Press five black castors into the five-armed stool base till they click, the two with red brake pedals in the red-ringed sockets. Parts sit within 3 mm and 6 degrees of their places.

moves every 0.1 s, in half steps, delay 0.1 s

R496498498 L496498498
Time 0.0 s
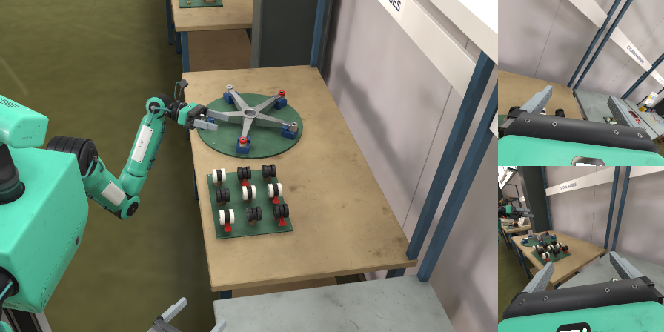C541 R481757414559506580580481443110e387823375 L487742573595507469473467410110e399817558

R496494498 L496494498
R499484498e502486499 L496484498e500486500
R499470498e500470500 L499468498e502470499
R496458498e500458500 L499456498e502458499
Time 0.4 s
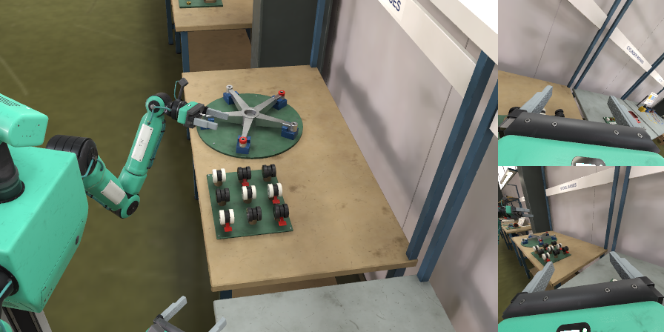C541 R481754414559507580580481442110e388822375 L487740573595508469473467410110e399816559

R496448498e506456499 L496448498e504454507
R496446498e509454499 L496446498e504452507
R499452498e504456500 L496450498e503454505
R499456498e500458500 L497454499e501456502
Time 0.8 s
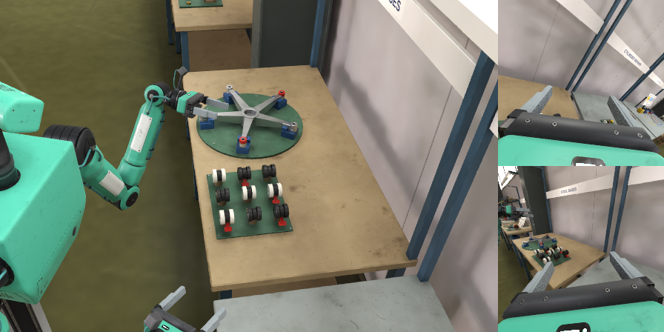C541 R481744413559507580580481443110e389813375 L487729573595508469474467410110e400806560

R496458498e500458500 L496454498e500458500
R496458498e498458501 L496456498e502458499
R496456498e500458500 L496456498e502458499
R497456499e500458500 L499456498e500458500
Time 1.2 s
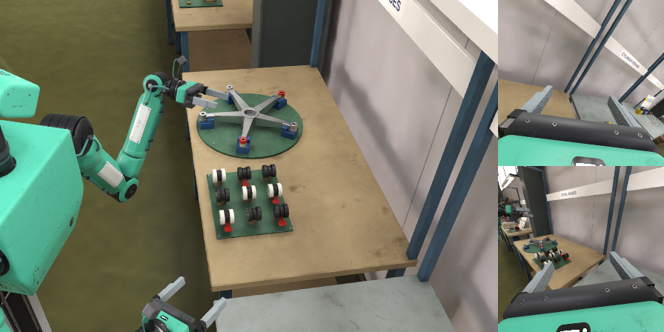C541 R481735413559507580580481443110e389804375 L487720573595508469473467410110e400797560

R497458499e500458500 L499456498e500458500
R498458497e498458501 L496456498e501458497
R498462497e495458503 L496462498e499460494
R496474498e490464504 L496472498e495468489
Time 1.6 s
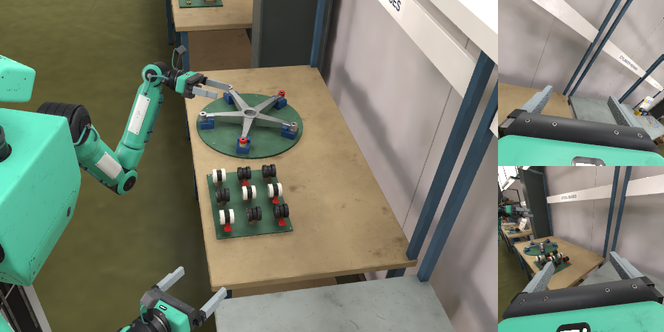C541 R481726413559507580580481442110e389795375 L487711573595508469473467410110e400788560

R496486498e492480503 L496486498e497482492
hold
hold
hold
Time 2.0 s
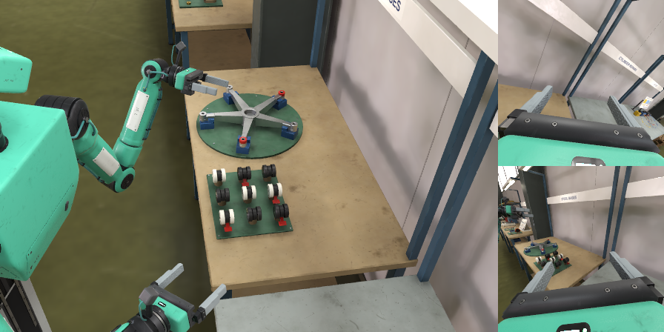C541 R481724413559507580580481442110e387790375 L487709573595508469473466410110e399784558

hold
hold
B500504500
B499512500
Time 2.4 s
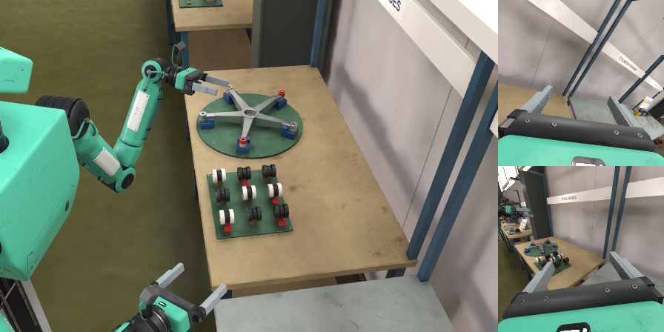C541 R481724413559507580580481442110e387790375 L487709573595508469473467410110e399784558

B499521501
R498498508 B498530501
B498538501
B497546501
